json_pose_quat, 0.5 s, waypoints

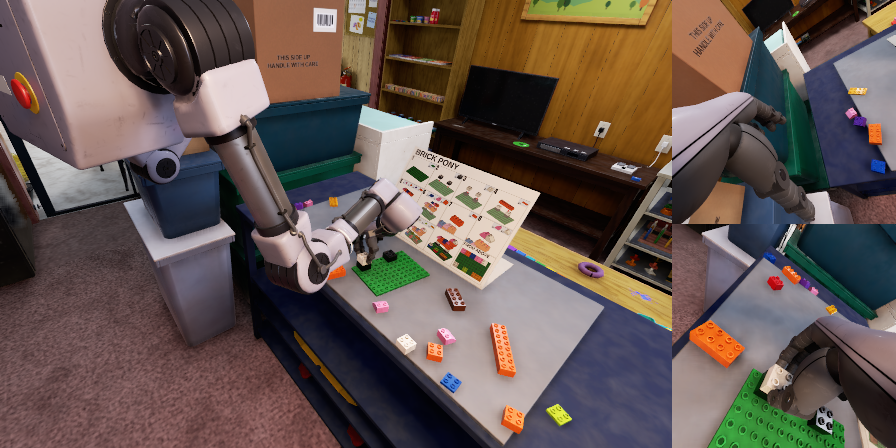R 458 -270 61, -2 0 -100, 45 90 -1, 25, tips 15 25 124, 22 65 126, 5 65 125, -12 42 56, -28 41 51. L 470 275 352, 0 0 -100, -100 0 0, 96, tips 15 12 123, 26 -105 124, 5 -106 125, -16 -106 122, -40 -102 103. Base. Camera -232 -596 642, 72 45 -53, 56 -83 5
{"right": {"position": [0.458, -0.270, 0.061], "rotation": [0.008, -0.229, -0.973, 0.003], "gripper": 0.025, "thumb": [0.015, 0.025, 0.124], "index": [0.022, 0.065, 0.126], "middle": [0.005, 0.065, 0.125], "ring": [-0.012, 0.042, 0.056], "little": [-0.028, 0.041, 0.051]}, "left": {"position": [0.470, 0.275, 0.352], "rotation": [0.000, -0.707, 0.707, 0.000], "gripper": 0.096, "thumb": [0.015, 0.012, 0.123], "index": [0.026, -0.105, 0.124], "middle": [0.005, -0.106, 0.125], "ring": [-0.016, -0.106, 0.122], "little": [-0.040, -0.102, 0.103]}, "base": [0.000, 0.000, 0.000]}

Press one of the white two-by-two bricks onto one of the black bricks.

{"right": {"position": [0.455, -0.270, 0.050], "gripper": 0.011, "thumb": [0.019, 0.060, 0.110], "index": [0.020, 0.045, 0.119], "middle": [0.005, 0.049, 0.118], "ring": [-0.012, 0.043, 0.056]}}
